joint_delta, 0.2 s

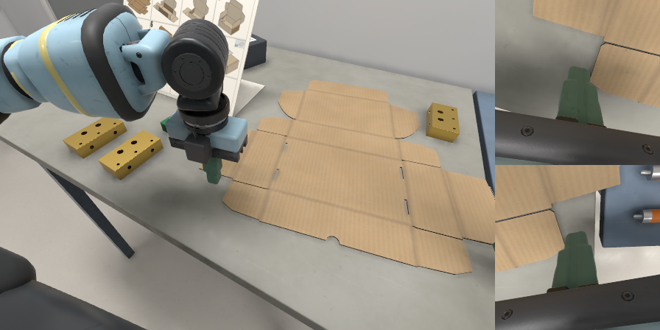R joints 126 57 -86 115 -85 96 -122, 467 -273 48, 0 -1 -100, 1 -100 1, 0. L joints 126 43 -86 115 95 -95 74, 459 174 45, -1 1 -100, 2 -100 -1, 0. Torso joints 333. Base. Head 19 47. Camera 213 26 373, 65 22 -73, 32 -95 0

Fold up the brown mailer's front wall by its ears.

R499500500500499499500501 L499501500501499502498501 E500500
